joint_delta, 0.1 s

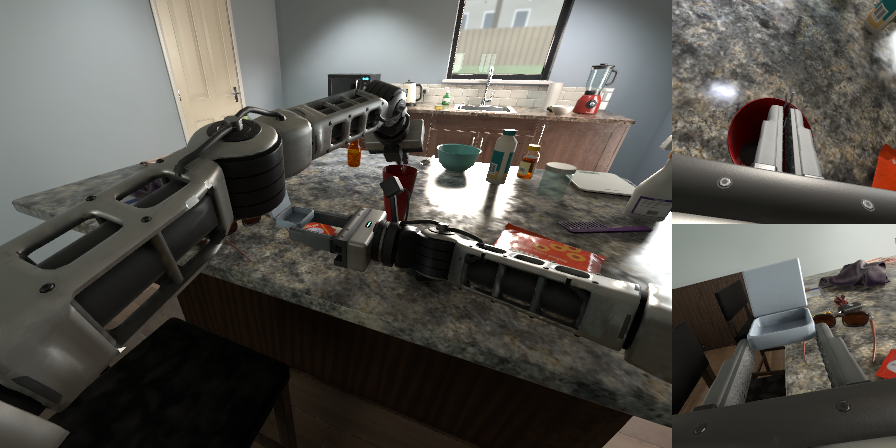R joints 82 4 -94 70 10 24 -108, 478 238 128, 1 100 0, 100 -1 0, 55. L joints 101 6 -98 25 -92 48 28, 778 144 171, 76 -8 -64, 2 -99 14, 5. Torso joints 369. Camera 124 35 358, 80 34 -49, 39 -92 0

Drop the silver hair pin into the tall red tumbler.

R500501500501500500500487 L479499498499496482503495
